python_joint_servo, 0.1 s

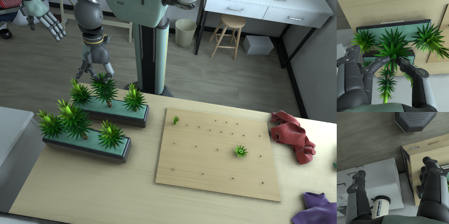R joints 154 62 -133 135 -83 30 64, 371 -320 252, 0 0 -100, 0 100 0, 126, tips 0 -75 145, 23 74 147, 0 74 147, -23 74 147. L joints 131 14 -118 100 -66 28 84, 541 54 262, 14 1 -99, -1 100 1, 10, tips 0 15 145, 23 -78 145, 0 -13 147, -23 -84 143. Torso joints 695. Base. Camera 941 411 805, -54 -11 -84, -31 95 8
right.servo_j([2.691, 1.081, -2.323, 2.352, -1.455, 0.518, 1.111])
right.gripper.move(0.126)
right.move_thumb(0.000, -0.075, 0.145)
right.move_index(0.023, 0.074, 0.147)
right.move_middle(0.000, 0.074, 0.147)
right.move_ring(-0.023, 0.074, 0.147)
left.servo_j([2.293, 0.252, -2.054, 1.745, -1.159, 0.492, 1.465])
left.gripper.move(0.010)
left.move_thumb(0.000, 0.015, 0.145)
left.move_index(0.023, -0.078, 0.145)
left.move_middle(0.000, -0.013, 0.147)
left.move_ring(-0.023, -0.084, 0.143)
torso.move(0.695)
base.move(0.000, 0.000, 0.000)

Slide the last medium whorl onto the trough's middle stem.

left.servo_j([2.294, 0.250, -2.054, 1.741, -1.161, 0.495, 1.463])
left.gripper.move(0.009)
left.move_thumb(0.000, 0.016, 0.145)
left.move_middle(0.000, -0.014, 0.147)
left.move_ring(-0.023, -0.085, 0.143)
